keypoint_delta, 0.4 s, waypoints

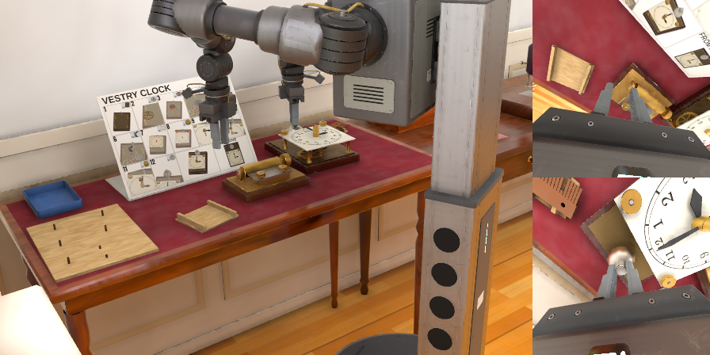R 58 645 1966, 0 100 0, 16 0 -99, 18. L -151 588 1633, 0 100 0, 51 0 86, 29. Base. Camera 738, -2 39 92, 100 5 0

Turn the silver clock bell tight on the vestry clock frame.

R501497500497501514501501485 L500500500
